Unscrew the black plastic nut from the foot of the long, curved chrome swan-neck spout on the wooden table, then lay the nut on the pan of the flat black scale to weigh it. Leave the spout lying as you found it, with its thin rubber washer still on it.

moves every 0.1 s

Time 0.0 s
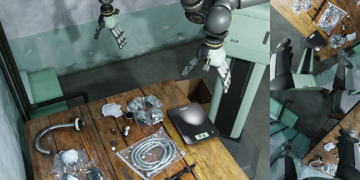C544 R468719564501600500591499458126t500425645i523574647m500574647r477574647e523601530 L562677446501600500409501541126t500576645i523426647m500426647r477426647e640599471

R501499500 L502499501
R499500497500498500500t500503500i500496500m500496500r500496500
R497502493500495501500t500507500i500493500m500493500r500493500
R494504487500492502500t500510500i500490500m500490500r500490500
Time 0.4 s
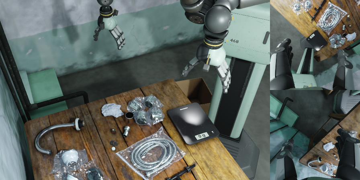C544 R467720562500600500593500463121t500429646i523568647m500568647r477568647e523602529 L563677447501600500409501541126t500576645i523426647m500426647r477426647e640599471

R491505483501489502500t500510500i500490500m500490500r500490500
R488507479501486502500t500509499i500490499m500490499r500490499
R485509474500483503500t500507499i500490499m500490499r500490499
R484510472500482503500t500506500i500489500m500489500r500489500
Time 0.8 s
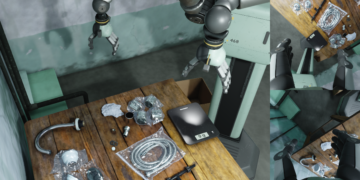C544 R461724552497600501599503485098t500440645i523555646m500555646r477555646e521606523 L563677446501600500409501541126t500576645i523426647m500426647r477426647e640599471

R484510472501481503500t500506500i500489500m500489500r500489500
R484510471501481504500t500508500i500489500m500489500r500489500
R484510471500482504500t500509500i500489500m500489500r500489500e495511489
R484510472500481503500t500509500i500488500m500488500r500488500
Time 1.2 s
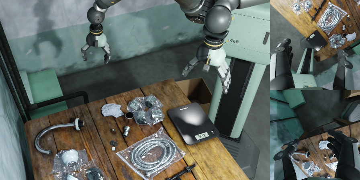C544 R453729539492600500599508513077t500447645i523542647m500542647r477542647e519611517 L563677446501600500409501541126t500576645i523426647m500426647r477426647e640599471

R484509473501481503500t500509500i500488500m500488500r500488500
R484510472501482503500t500510500i500488500m500488500r500488500
R484510471500482503500t500510500i500495500m500495500r500495500 L501500500
R484510472500481503500t500510500i500495500m500495500r500495500
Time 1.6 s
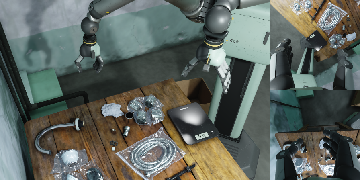C544 R445734526488599498590512541056t500457645i523531647m500531647r477531647e517618511 L562677446501600500409501541126t500576645i523426647m500426647r477426647e640599471

R484509473500482504500t500510500i500496500m500496500r500496500
R484509472500482504500t500511500
R484510471501481503500t500503499
R484510472501481503500t500511498i500494499m500494499r500494499e491518494
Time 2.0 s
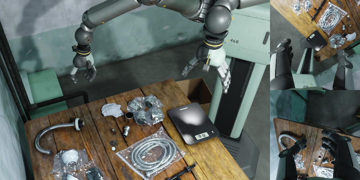C544 R438739513485599496574515565043t500466645i523527647m500527647r477527647e514625506 L562677446501600500409501541126t500576645i523426647m500426647r477426647e640599471

R484510472500482503500t500503500i500499500m500499500r500499500
R484509472500482504500t500501500 L502499501
R484509473501481504500t500501500i500502500m500502500r500502500
R484509472501481503500i500502500m500502500r500502500
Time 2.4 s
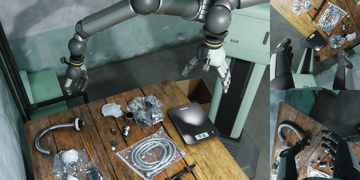C544 R430744500482598492552517584039t500470645i523526646m500526646r477526646e511633504 L562677446501600500409501541126t500576645i523426647m500426647r477426647e640599471

R484510472500482503500t500502500
R484510473500482503500
R484510473500481504500
R484510472500481504500
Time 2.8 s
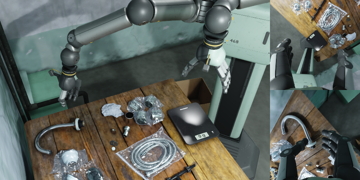C544 R422749488481597487526518595038t500471645i523527646m500527646r477527646e506643503 L562677446501600500409501541126t500576645i523426647m500426647r477426647e641599471

R484509472500482503500
R485508475500484503500
R487508478500486503500
R490505482500488502500e488531509
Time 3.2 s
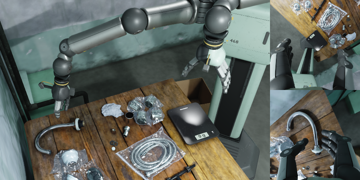C544 R415753476481597483502518598038t500471645i523527646m500527646r477527646e501655506 L562677446501600500409501541126t500576645i523426647m500426647r477426647e641599471

R493503487500491502500e490529509
R497502492500494501500
hold
hold
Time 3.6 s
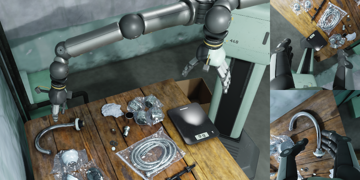C544 R414754473481597482494517598038t500471645i523527646m500527646r477527646e498663508 L562677446501600500409501541126t500576645i523426647m500426647r477426647e641599471

hold
hold
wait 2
R503498501
R504497502
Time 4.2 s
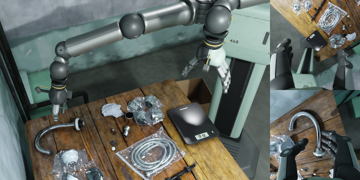C544 R414754473481597482495517598038t500471645i523527646m500527646r477527646e498662508 L562677446501600500409501541126t500576645i523426647m500426647r477426647e641599471

hold
hold
hold
R502503501
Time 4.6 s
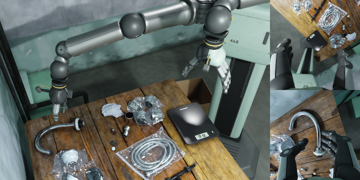C544 R414754474481596482495517598038t500471645i523527646m500527646r477527646e499662508 L562677446501600500409501541126t500576645i523426647m500426647r477426647e641599471

R503509501501500500500
R503517501502501499500
R502523501502501498500
R502523502
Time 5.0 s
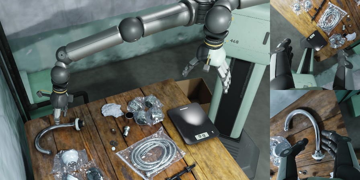C544 R414762474483597484496515599038t500471645i523527646m500527646r477527646e497669510 L563677446501600500409501541126t500576645i523426647m500426647r477426647e641599471

R502520502501500499500
R503517500
R503514502t500501500i500499500m500499500r500499500
R504511501t500504500i500495500m500495500r500495500
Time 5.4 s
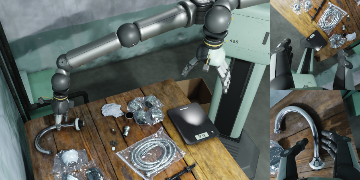C544 R414769474484598485496514599038t500471645i523527646m500527646r477527646e495677514 L562677447501600500409501541126t500576645i523426647m500426647r477426647e641599471

R503508501
R503505501t500504500i500495500m500495500r500495500
R503501501t500504500i500495500m500495500r500495500
R503499501t500504500
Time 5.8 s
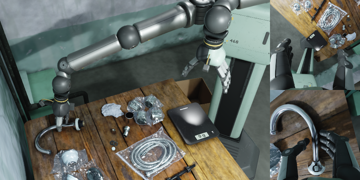C544 R414773474484598485496514599028t500476645i523521646m500521646r477521646e495680515 L562677446501600500409501541126t500576645i523426647m500426647r477426647e641599471

Rt500501500i500499500m500499500r500499500
Rt500507498i500497499m500497499r500497499
Rt500502500i500498500m500498500r500498500
Rt500504500i500496500m500496500r500496500
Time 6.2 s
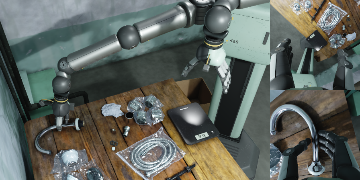C544 R414773474484598485496514599021t500480644i523519646m500519646r477519646e494680515 L562677446501600500409501541126t500576645i523426647m500426647r477426647e641599471

Rt500503501
Ri500496501m500496501r500496501
Rt500504500i500496500m500496500r500496500
Rt500499500i500495500m500498500r500495500
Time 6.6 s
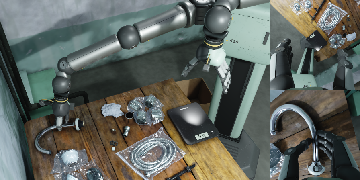C544 R414773474484598485496514599015t500482645i523514647m500515647r477514647e494680515 L562677446501600500409501541126t500576645i523426647m500426647r477426647e641599471

Ri500494500m500500499r500495500
Rt500502499i500499499m500498499r500499499
Rt500513495i500496498m500494498r500496498
Rt500522490i500492496m500489496r500492496
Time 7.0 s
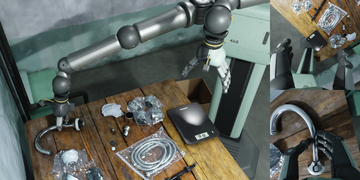C544 R414773474484598485496514599014t500483644i523512646m500514646r477512646e494680515 L562677446501600500409501541126t500576645i523426647m500426647r477426647e641599471

Rt500526487i500489495m500487495r500489495
R503495501t500524488i500488495m500486495r500488495
R503491502t500523489
R504486501
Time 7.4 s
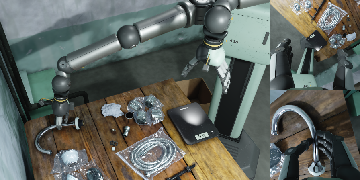C544 R414772474484598486496514599012t500484644i523512646m500514646r477512646e495679515 L562677446501600500409501541126t500576645i523426647m500426647r477426647e641599471

R504482501
R504482501
R504484501
R503490501i500491496m500484493
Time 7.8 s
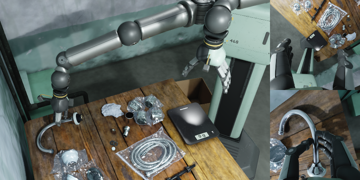C544 R414766474483597485496514599011t500486644i523510645m500515647r477511646e496673512 L562677446501600500409501541126t500576645i523426647m500426647r477426647e641599471

hold
hold
hold
hold
hold
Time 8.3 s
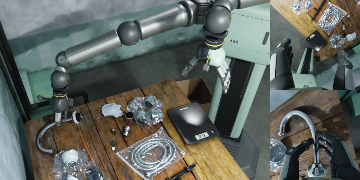C544 R414766474483598485496514599011t500486644i523510645m500515647r477511646e495673512 L562677446501600500409501541126t500576645i523426647m500426647r477426647e641599471

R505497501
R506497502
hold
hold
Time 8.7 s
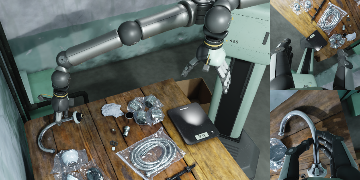C544 R415766474483598485496514599011t500486644i523510645m500515647r477511646e496672511 L562677446501600500409501541126t500576645i523426647m500426647r477426647e641599471

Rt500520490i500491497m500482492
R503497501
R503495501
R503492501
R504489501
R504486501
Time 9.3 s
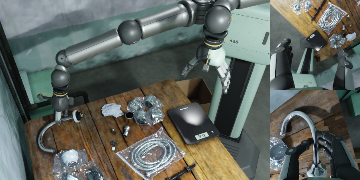C544 R415764474484598485496514599011t500486644i523510646m500515647r477511646e496670510 L562677446501600500409501541126t500576645i523426647m500426647r477426647e641599471

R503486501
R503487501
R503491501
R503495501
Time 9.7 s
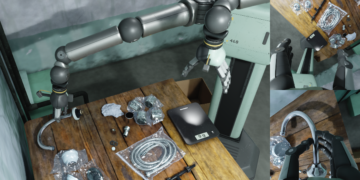C544 R415760474483598486496514599011t500486644i523510646m500515647r477511646e497667510 L562677446501600500409501541126t500576645i523426647m500426647r477426647e641599471

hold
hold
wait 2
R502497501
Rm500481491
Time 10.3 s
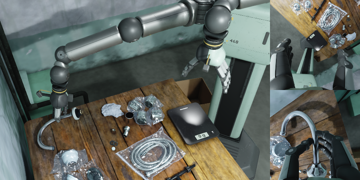C544 R415760474484598486496514599011t500486644i523510646m500515647r477511646e497668510 L562677446501600500409501541126t500576645i523426647m500426647r477426647e641599471

hold
hold
R504492501 L500503502499501502500t500496500i500504500m500504500r500504500
R505486501 L496507504499502504500t500493500i500507500m500507500r500507500
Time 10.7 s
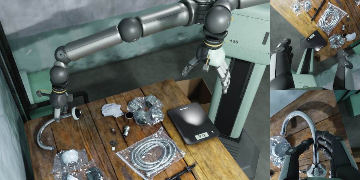C544 R415759474484598486496514599011t500486644i523510646m500515647r477511646e497667510 L562678447500600500409500542126t500575645i523427647m500427647r477427647e641599471

R512478499499501498500 L492514506498504507500t500490500i500510500m500510500r500510500
R522474498500501497500 L488520508497506510500t500490500i500510500m500510500r500510500
R533474496499501495500 L485525510496508513500t500491500i500510500m500510500r500510500
R542478495499502494500 L482528511496509515500t500492500i500510500m500510500r500510500
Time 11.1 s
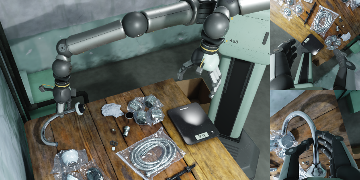C544 R420751473486598485497514599011t500486644i523510646m500515647r477510646e503656503 L557685449489599497413492548109t500565645i523438647m500438647r477438647e644602463

R545482495499502493500 L480529512496509515500t500494500i500511500m500511500r500511500
R545485495499502493500 L480529512496508515500t500494500i500511500m500511500r500511500
R546487495499502493500 L480530513496508515500t500493500i500511500m500511500r500511500
R546488495499502493500e521480487 L480529512495509515500t500492499i500511500m500511500r500511500
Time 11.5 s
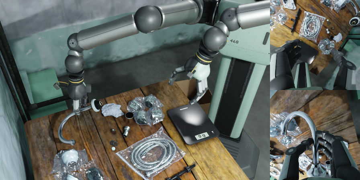C544 R442744471496599484503516599011t500486644i523510646m500515647r477510646e515645493 L546700454465593493425476561086t500556646i523453647m500453647r477453647e645607455

R547490494499502492500e520482489 L480530511495509515500t500492499i500512500m500512500r500512500
R547492494499502492500e520485490 L481530511496509516500t500491500i500512500m500512500r500512500
R547495494499502492500e520488490 L481530511496509516500t500490500i500512500m500512500r500512500
R547498494499502492500e520491490 L481531510495508515500t500490500i500505500m500505500r500505500
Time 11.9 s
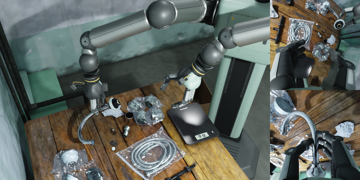C544 R463741468507598483508517598011t500486644i523510646m500515647r477510646e525637487 L536714459444582493441466573063t500547645i523466647m500466647r477466647e640616448

R544503494499502493500t500520490i500492497m500481490r500491496e517495491 L480530510495508515500t500490500i500505500m500505500r500505500
R541510495499502493500e515500491 L480532511495509515500t500490500i500504500m500504500r500504500
R528521497e504511492 L479531510496508514500t500489500
R515532499500500497500e496519494 L478530508496507512500t500497499i500503499m500503499r500503499e483542486
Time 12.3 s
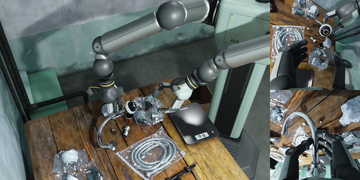C544 R479746466515597482512517598011t500485644i523510646m500515646r477510646e532637483 L526727463427568496459460582047t500536645i523471647m500471647r477471647e633629443

R506531500e491521497 L480525506497506509500t500490498i500506499m500506499r500506499e488544485
R501522500e492517498 L482520505498504507500t500498500i500500499m500500499r500500499e492542486
R501515501e494513499 L484516503498502505500t500498500i500499500m500499500r500499500e493538490
R502511501e495510500 L485514502499502503500t500499501e491530496
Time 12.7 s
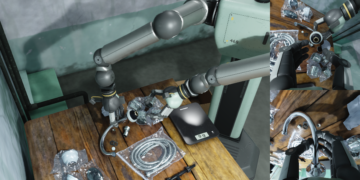C544 R480758466516597482512516598011t500485644i523510646m500515646r477510646e530644482 L516737465420560499468459586040t500531645i523474646m500474646r477474646e628647438

R502509501e495509500 L488511502499501502500e492522500
R501508501e496508500 L491507501e494517500
R501504501e497506500 L495504501t500499500
Rt500519491i500493497m500479490r500488495e497503501
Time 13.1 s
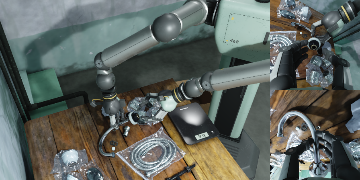C544 R480762466516597482512517598011t500486643i523510646m500515646r477512647e529647481 L511741465419559499470460586039t500530645i523473646m500473646r477473646e626654438

hold
L502498500
hold
hold
hold
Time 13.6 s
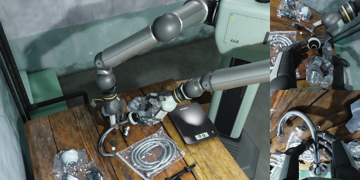C544 R480762466516597482512517598011t500486643i523510645m500515646r477512647e529647481 L512741465419559499470460586039t500530645i523473646m500473646r477473646e626653438

L502498500
hold
hold
hold
L498505501500499501500e499513498
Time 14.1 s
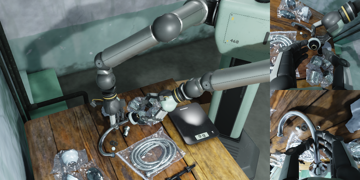C544 R480762466516597482512517598011t500486643i523510645m500515646r477512647e529647481 L512741465419559499470460586039t500530645i523473646m500473646r477473646e626653437

L495511502499499502500e499525496
L492514502499498502500e495526500
Rt500518492i500494498r500487494 L490514501499498502500e493524503
L490511502e495524502
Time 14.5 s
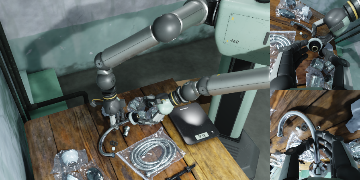C544 R480762466516597482512517598011t500486643i523510645m500515646r477512647e529647481 L508746466418557497469460586039t500530645i523473646m500473646r477473646e624663437

L491507501e497519502
L495503501e496511502
hold
hold
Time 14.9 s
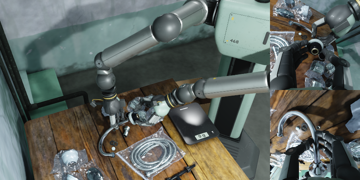C544 R480762466516597482512517598011t500486643i523510645m500515646r477512647e529647481 L505749466417556496469460586039t500530645i523473646m500473646r477473646e623668438

Lt500498499i500501500m500501500r500501500
Lt500494499i500504500m500504500r500504500
Lt500491500i500508500m500508500r500508500
Lt500489500i500510500m500510500r500510500
Lt500489500i500511500m500511500r500511500
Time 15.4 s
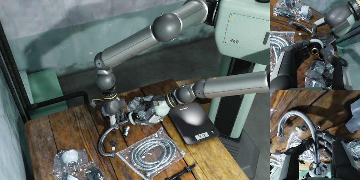C544 R480762466516597482512517598011t500486643i523510645m500515646r477512647e529647481 L505749466417556496469460586029t500524645i523478646m500478646r477478646e623668438

Lt500494500i500504500m500505500r500504500
Lt500493497i500501499m500504498r500501499
Lt500484492i500504497m500510495r500504497
Lt500477488i500508496m500514494r500508496
